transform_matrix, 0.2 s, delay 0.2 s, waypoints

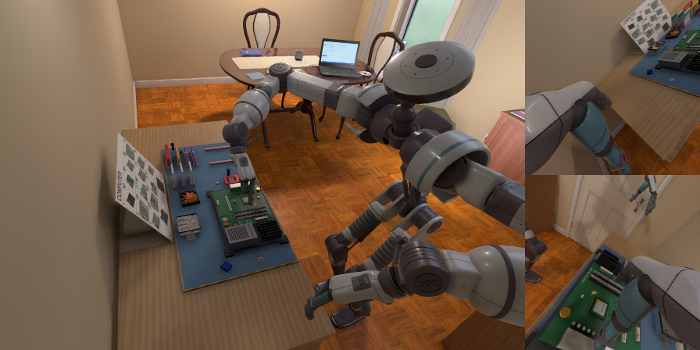R 606 -210 102, 0 0 -100, 2 100 0, 85, tips 22 -13 152, 22 129 153, 9 54 93. L 557 415 237, -1 1 -100, -94 34 1, 119, tips 22 14 152, 30 -130 154, 6 -130 154. Base. Camera 918 674 949, -31 -72 -63, -94 33 9
right matrix: -1.000 0.018 -0.001 0.606 0.018 1.000 0.002 -0.210 0.001 0.002 -1.000 0.102; gripper: 0.085; thumb: 0.022 -0.013 0.152; index: 0.022 0.129 0.153; middle: 0.009 0.054 0.093
left matrix: -0.341 -0.940 -0.005 0.557 -0.940 0.341 0.007 0.415 -0.005 0.007 -1.000 0.237; gripper: 0.119; thumb: 0.022 0.014 0.152; index: 0.030 -0.130 0.154; middle: 0.006 -0.130 0.154
base: 0.000 0.000 0.000

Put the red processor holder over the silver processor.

right matrix: -1.000 0.022 -0.001 0.606 0.022 1.000 0.004 -0.211 0.001 0.004 -1.000 0.103; gripper: 0.080; thumb: 0.022 -0.006 0.153; index: 0.022 0.127 0.154
left matrix: -0.340 -0.941 -0.005 0.558 -0.941 0.340 0.007 0.415 -0.005 0.007 -1.000 0.236
